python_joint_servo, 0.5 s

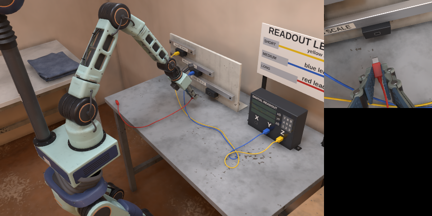R joints -5 37 -8 111 2 0 7, 639 -37 76, 54 -8 -84, -15 -99 0, 16. Torso joints 344. Base. Camera -382 -889 919, 56 60 -56, 69 -72 -8
arm.servo_j([-0.081, 0.642, -0.136, 1.933, 0.026, 0.003, 0.119])
arm.gripper.move(0.016)
torso.move(0.344)
base.move(0.000, 0.000, 0.000)

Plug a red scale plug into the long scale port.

arm.servo_j([-0.112, 0.741, -0.194, 1.789, 0.069, 0.053, 0.158])
arm.gripper.move(0.000)
